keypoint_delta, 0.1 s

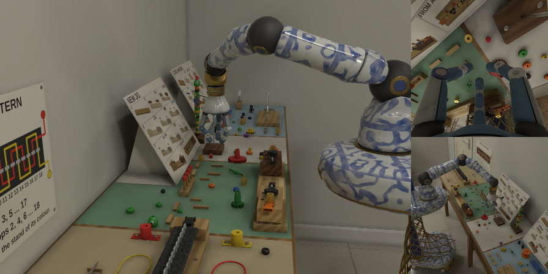R 35 416 1447, 1 100 0, 96 -1 29, 29, tips 0 -23 146, 20 11 146, -19 11 147. Base. Camera 503, 0 27 96, 100 1 0

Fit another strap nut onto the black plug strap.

R465509517496500486493501514t500500500i500500500m500500500 B500500500
